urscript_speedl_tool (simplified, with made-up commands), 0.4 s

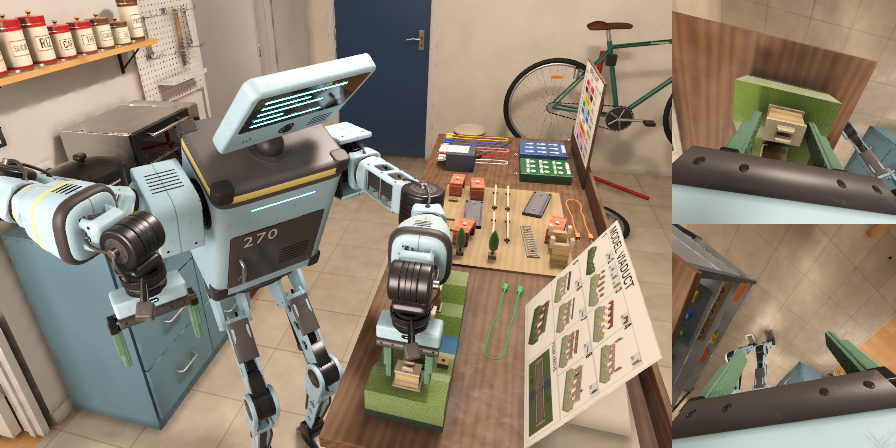R -325 573 642, 0 100 0, -84 0 -54, 110. L 104 692 674, 0 100 1, -95 0 32, 61. Base. Camera 788, -2 48 88, 100 5 0

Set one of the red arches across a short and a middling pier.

right: speedl(in_tool([0.000, 0.000, 0.000, 0.00, 0.00, 0.00]), a=5)
right: rq_move(0)
left: speedl(in_tool([-0.029, -0.014, -0.095, 0.00, 0.00, 0.00]), a=5)
left: rq_move(114)
set_base([0.000, 0.000, 0.000])
